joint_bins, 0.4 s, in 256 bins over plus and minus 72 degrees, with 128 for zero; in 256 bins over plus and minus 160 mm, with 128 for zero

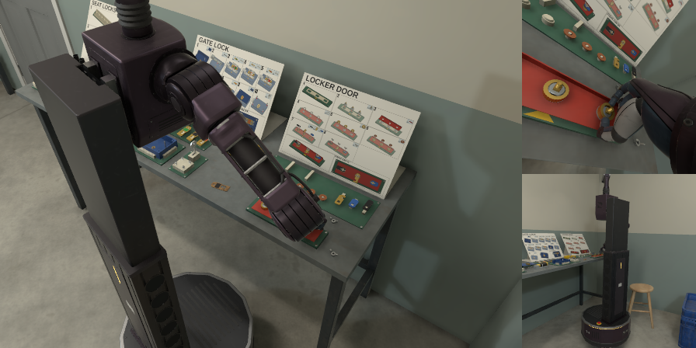R joints 8 59 -67 98 -14 -37 92, 336 -276 823, 0 1 -100, 100 -5 0, 14, tips 14 21 91, 15 57 92, 6 37 53, -8 35 47, -18 35 43. Torso joints 855. Base. Camera -312 -772 1803, 49 54 -68, 74 -67 0

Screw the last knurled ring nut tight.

131 131 125 127 128 137 122 0 127 124 129 127 132 129 128 128 128 128 128 128 128 128 128 128 128 128 128
